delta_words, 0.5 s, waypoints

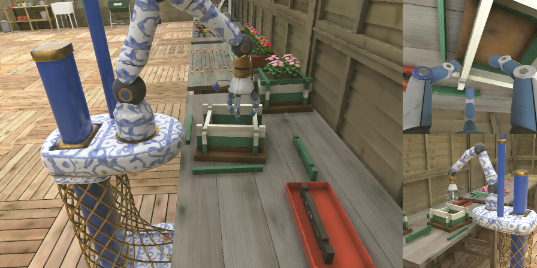R 123 466 960, -1 100 0, 38 0 93, 62, tips 0 -28 146, 39 22 147, -39 22 147. Base. Camera 661, -3 49 87, 100 5 0

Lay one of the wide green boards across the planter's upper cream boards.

R right 125 down 26 near 13 cw 35 close 1t500500500i500500500m500500500 B500500500
